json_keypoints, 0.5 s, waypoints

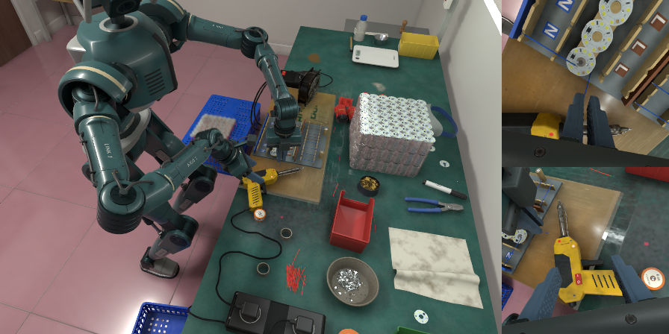R 438 -138 101, 55 31 -78, 48 -87 -1, 62. L 503 1 36, 0 1 -100, 96 27 0, 6. Base. Camera 550 -822 868, -12 67 -73, 98 19 1
{"right": {"points": [372.4, -175.3, 194.4, 418.4, -102.1, 101.6, 458.3, -174.3, 101.1]}, "left": {"points": [503.1, -0.1, 155.7, 515.9, 4.2, 35.7, 490.4, -2.9, 35.7]}, "base": [0.0, 0.0, 0.000]}

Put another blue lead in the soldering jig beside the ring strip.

{"right": {"points": [372.2, -175.2, 194.3, 418.4, -102.0, 101.6, 458.3, -174.2, 101.1]}, "left": {"points": [503.3, 0.4, 135.4, 517.0, 4.8, 15.5, 489.7, -2.7, 15.4]}}
